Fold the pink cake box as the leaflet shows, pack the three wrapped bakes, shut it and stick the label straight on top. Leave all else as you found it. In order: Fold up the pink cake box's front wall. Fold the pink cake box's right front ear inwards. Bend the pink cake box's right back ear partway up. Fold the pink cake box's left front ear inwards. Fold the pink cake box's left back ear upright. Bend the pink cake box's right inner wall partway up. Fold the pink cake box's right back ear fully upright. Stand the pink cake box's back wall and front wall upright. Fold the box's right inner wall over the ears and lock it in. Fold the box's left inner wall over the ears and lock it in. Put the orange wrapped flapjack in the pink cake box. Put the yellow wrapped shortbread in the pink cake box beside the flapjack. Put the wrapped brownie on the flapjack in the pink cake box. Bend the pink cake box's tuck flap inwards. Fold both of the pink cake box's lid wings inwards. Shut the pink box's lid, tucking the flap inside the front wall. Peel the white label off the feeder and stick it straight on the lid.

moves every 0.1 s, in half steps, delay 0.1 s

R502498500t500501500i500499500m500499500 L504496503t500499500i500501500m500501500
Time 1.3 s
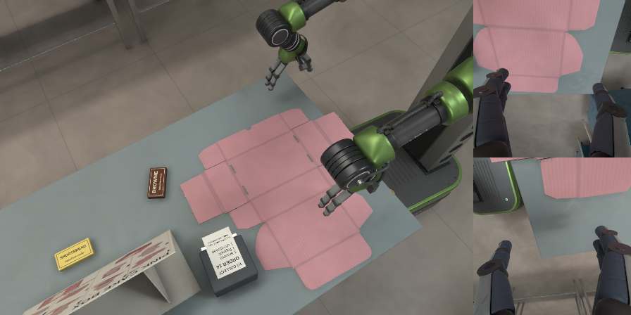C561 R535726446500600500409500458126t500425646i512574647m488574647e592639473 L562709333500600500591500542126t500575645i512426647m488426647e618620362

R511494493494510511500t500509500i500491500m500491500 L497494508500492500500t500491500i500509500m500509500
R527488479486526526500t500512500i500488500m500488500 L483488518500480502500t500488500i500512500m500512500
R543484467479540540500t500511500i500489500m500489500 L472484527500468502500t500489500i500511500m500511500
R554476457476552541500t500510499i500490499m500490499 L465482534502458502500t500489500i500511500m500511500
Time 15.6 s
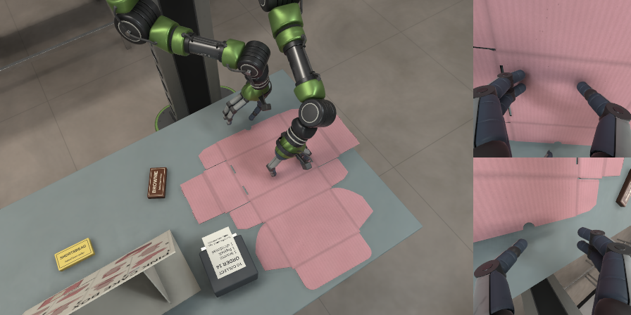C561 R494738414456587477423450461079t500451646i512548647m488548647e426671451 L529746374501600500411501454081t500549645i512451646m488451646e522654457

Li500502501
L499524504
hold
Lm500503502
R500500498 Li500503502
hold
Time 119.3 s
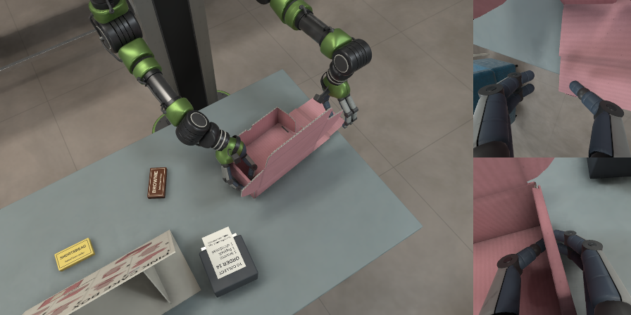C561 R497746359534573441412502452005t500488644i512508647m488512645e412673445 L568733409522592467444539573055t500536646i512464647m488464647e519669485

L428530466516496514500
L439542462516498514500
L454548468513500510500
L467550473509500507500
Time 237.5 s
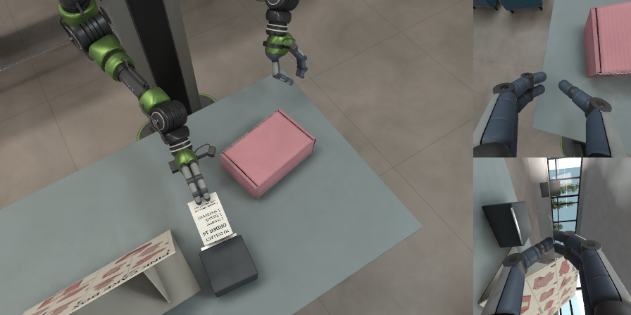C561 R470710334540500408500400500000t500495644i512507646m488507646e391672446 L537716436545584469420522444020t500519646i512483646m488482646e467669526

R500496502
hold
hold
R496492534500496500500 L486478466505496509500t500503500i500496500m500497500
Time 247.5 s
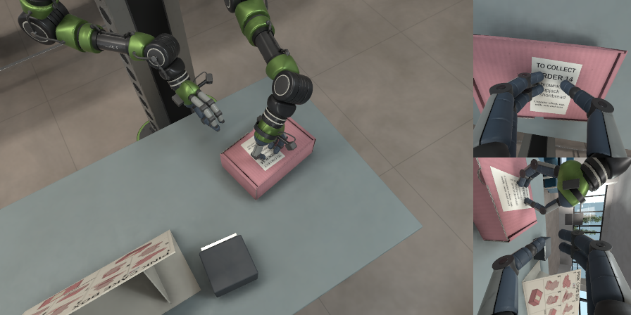C561 R478704385564526428517403481020t500481645i512518646m488518646e364665448 L514727376500600500425500434026t500522645i512479646m488479647e498663468

L467484538
L466504540
L478520527
L492524511
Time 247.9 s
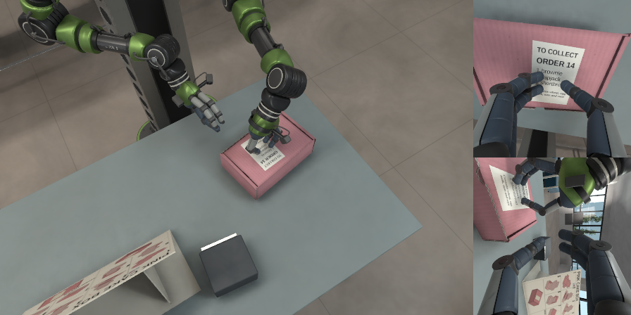C561 R478704385564526428517403481020t500481645i512518646m488518646e363665448 L510726380500600500425500434026t500522646i512479646m488479647e496665473

L499516504
L500496502
L497484506
L483480522
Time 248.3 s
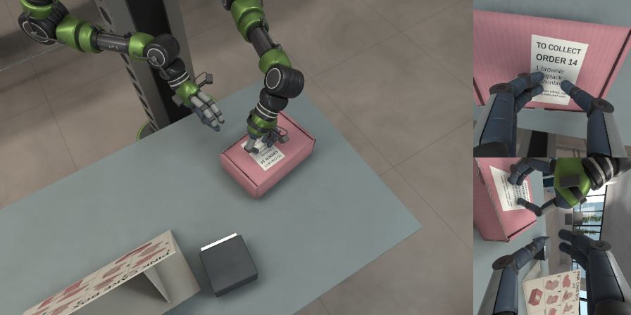C561 R478704385564526428517403481020t500481645i512518646m488518646e364665448 L509727381500600500425500434026t500522645i512479646m488479647e495666474

L469482536
L469504536
L478522525
L492524511
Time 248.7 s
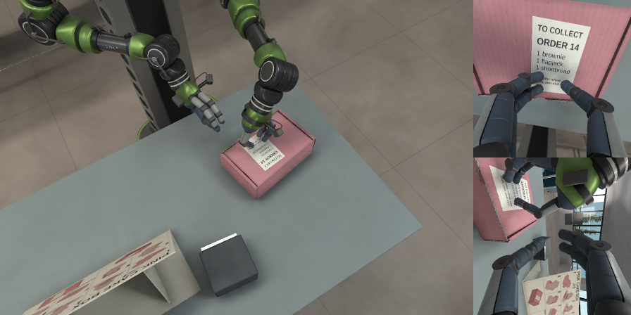C561 R478704385564526428517403481020t500481645i512518646m488518646e363665448 L506726386500600500425500434026t500522646i512479646m488479647e493668479

hold
L500494502
L500482502
L500480502
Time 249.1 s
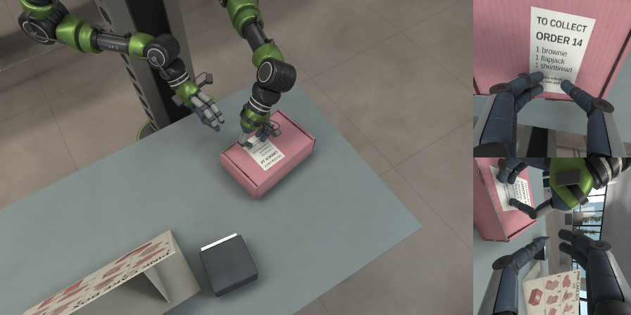C561 R478704385564526428517403481020t500481645i512518646m488518646e364665448 L505727386500600500425500434026t500522645i512479646m488479647e493668480

hold
hold
L500496502
hold
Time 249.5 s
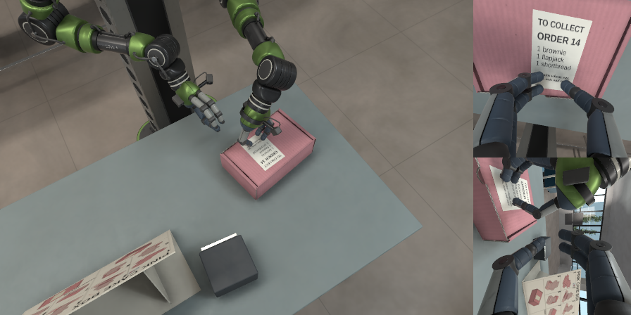C561 R478704385564526428517403481020t500481645i512518646m488518646e363665448 L505725386500600500425500434026t500522646i512479646m488479647e493668480

hold
L520498474
L535498452500502500500
L535510450
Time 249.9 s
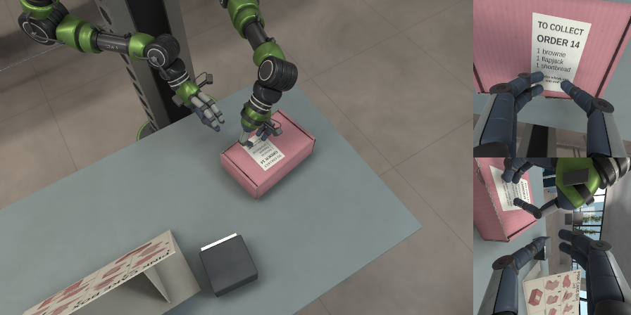C561 R478704385564526428517403481020t500481645i512518646m488518646e363665448 L506725385500600500425500434026t500522646i512479646m488479647e493668480

L522526471
L508526489
hold
hold
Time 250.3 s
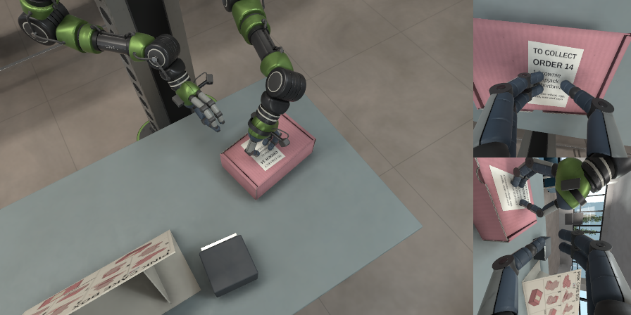C561 R478704385564526428517403481020t500481645i512518646m488518646e363665448 L510727379500600500424500435026t500522645i512479646m488479647e496665472

L499508504
L499496504
L504482499
L524480475i500500501
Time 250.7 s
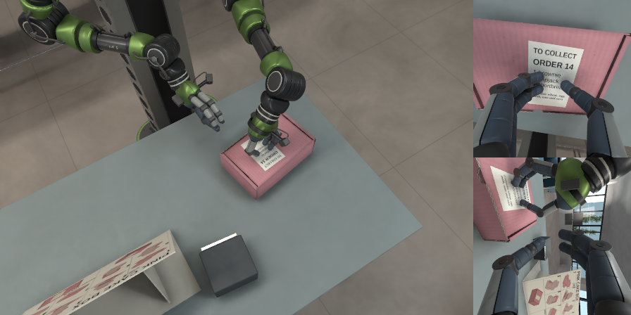C561 R478704385564526428517403481020t500481645i512518646m488518646e364665448 L510727379500600500424500435026t500522645i512479646m488479647e496665472

L543482453
L540504455
L526520471
L509524491
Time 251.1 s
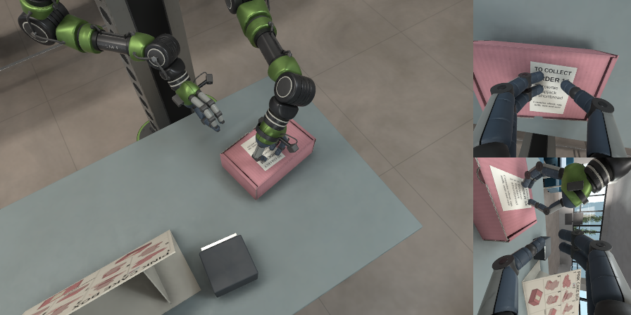C561 R478704385564526428517403481020t500481645i512518646m488518646e363665448 L515726373500600501424500435026t500522646i512479647m488479647e499661466

L502514500
L499512504
L499510504
L499498504
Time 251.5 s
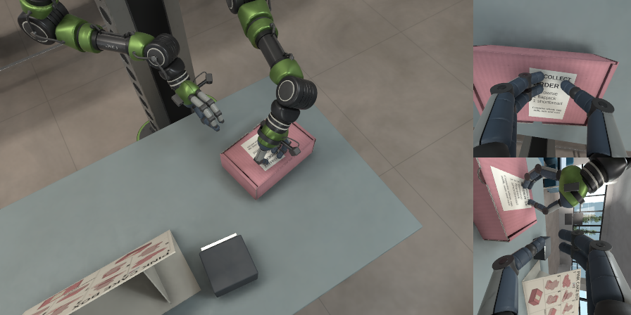C561 R478703386564525428517403481020t500481645i512518646m488518646e363665448 L516727372500600500424500435026t500522645i512479646m488479647e500660464

L499486504
L499482504
Li500499500
hold
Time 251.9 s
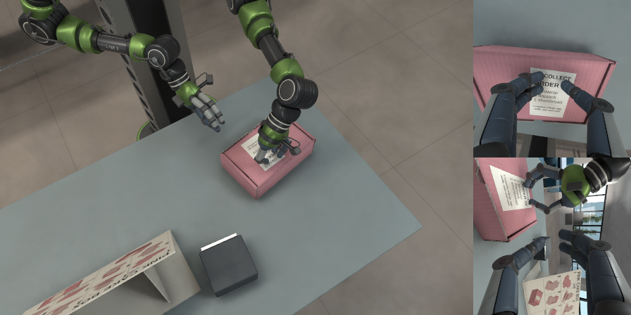C561 R478704385564526428517403481020t500481645i512518646m488518646e364665448 L516725372500600500424500435026t500522646i512479647m488479647e500660464

hold
hold
hold
R498494498t500491500i500509500m500509500 L498476514t500508500i500492500m500492500
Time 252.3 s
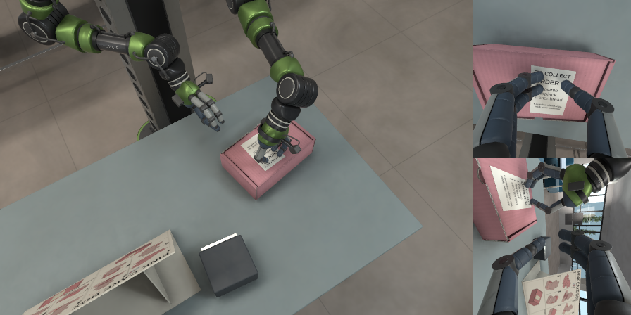C561 R478704385564526428517403481020t500481645i512518646m488518646e363665448 L516725372500600500424500435026t500522646i512479647m488479647e500661464

R495486495t500483500i500517500m500518500 L496452530t500517500i500484500m500483500
R491480495t500481500i500519500m500519500 L494434544498500498500t500521500i500479500m500479500
R488478496t500487500i500513500 L498430548495500495500
R488478496 L503434553491500493500
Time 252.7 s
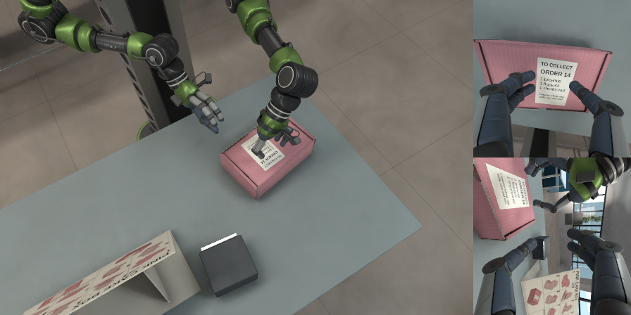C561 R477702384564526428517403481052t500465645i512534647m488534647e363665449 L516718376500600500424500435059t500539646i512463647m488463647e499663468

R491480495 L511440554487500490500
R495486495 L517446557486500486500i500499500
L523450557482500483500
L525452558480500481500
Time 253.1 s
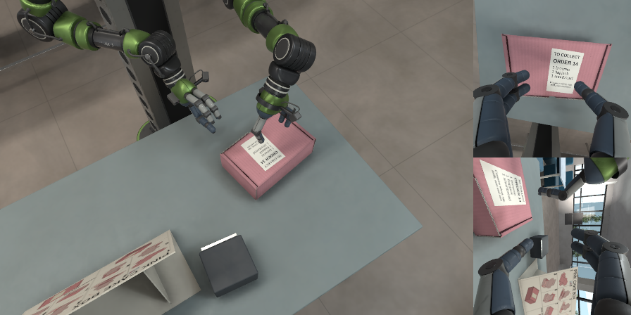C561 R476699383564526428517403481059t500461645i512537646m488538646e363664451 L518708384506600492424500435070t500544646i512457647m488457647e496667478

L523454557480500481500
L517466543486500486500
hold
hold
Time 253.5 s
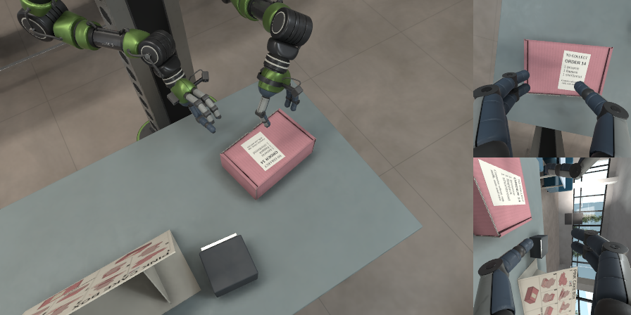C561 R476699383564526428517403481059t500461645i512537646m488538646e363664451 L521702392515597482424500435070t500544646i512457647m488457647e493670489

hold
hold
hold
hold
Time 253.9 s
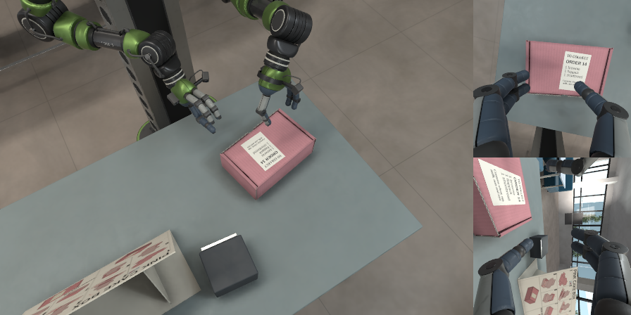C561 R476699383564526428517403481059t500461645i512537646m488538646e363664451 L522701392516597482424500435070t500544646i512457647m488457647e492671490

R497498504
R497496506 L497500504
hold
hold
hold
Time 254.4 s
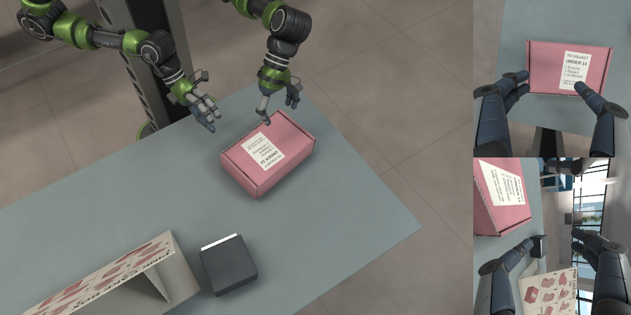C561 R476698383564526428517403481059t500461645i512537646m488538646e362664451 L522701393516597482424500435070t500544646i512457647m488457647e492671490

hold
hold
hold
hold
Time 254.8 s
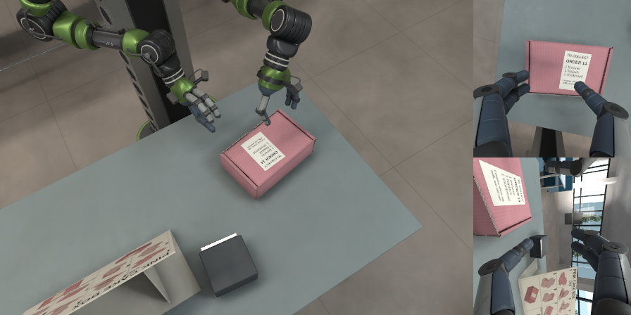C561 R476698384564526428517403481059t500461645i512537646m488538646e362664451 L522701393516597482424500435070t500544646i512457647m488457647e492671490

hold
hold
hold
hold
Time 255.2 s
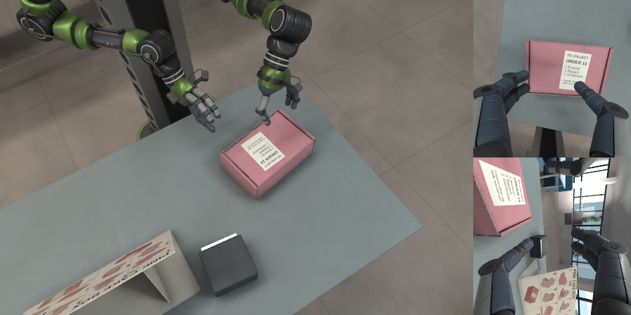C561 R476698384564526428517403481059t500461645i512537646m488538646e362664451 L521701393516597482424500435070t500544646i512457647m488457647e492671490

done
